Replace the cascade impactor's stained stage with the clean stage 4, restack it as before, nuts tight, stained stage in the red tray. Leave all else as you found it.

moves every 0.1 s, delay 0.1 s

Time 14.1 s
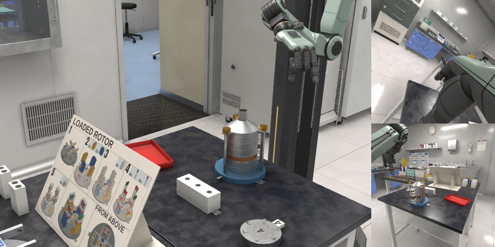C522 R594608613509597476535474410080t520487647i520620650m508552590r486548580e635600697

B501500496
B500500493
B500500488
B500500483
B500500478
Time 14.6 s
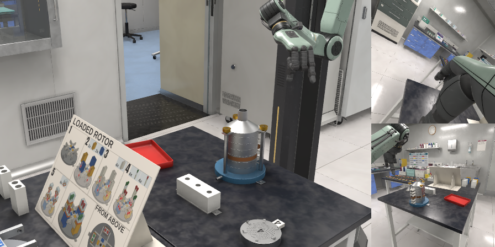C522 R592608614509597475533474409080t520487647i520620650m508552590r486548580e635600696

R499500500 B500500472
B500500468
B500500463
B500500459
B500500455
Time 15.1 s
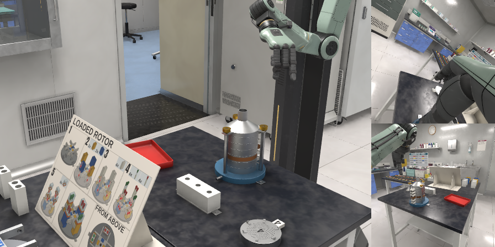C522 R578608621506597475522474406080t520487647i520620650m508552590r486548580e632600697

B500500451
B501500447
B501500443
B500500441
B500500438
